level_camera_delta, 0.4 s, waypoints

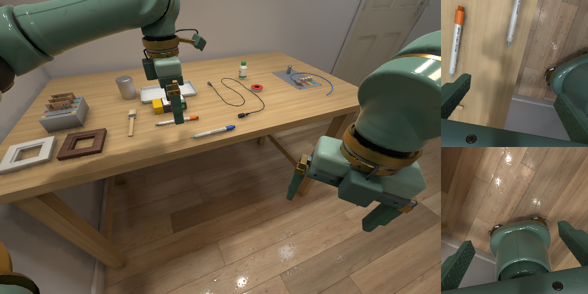R 183 280 154, -1 100 -1, 89 0 -46, 110. L -117 229 399, 0 100 -1, 36 -1 -93, 110. Camera 364, 0 68 74, 100 0 0

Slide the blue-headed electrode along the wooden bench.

R499573498501500499500 L500574498501500500500
